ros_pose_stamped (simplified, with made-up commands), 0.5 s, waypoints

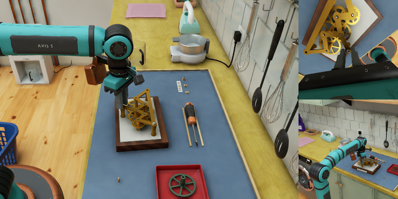R 594 42 104, 0 0 -100, -55 -84 0, 17. Camera 654 -714 694, 3 79 -61, 100 -4 1
pose: {position: {x: 0.5944, y: 0.0422, z: 0.1038}, orientation: {x: -0.958, y: 0.287, z: 0.000, w: 0.001}}
gripper: {position: 0.0171}

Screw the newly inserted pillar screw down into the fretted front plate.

pose: {position: {x: 0.5942, y: 0.0425, z: 0.1034}, orientation: {x: -0.998, y: 0.067, z: 0.000, w: 0.002}}
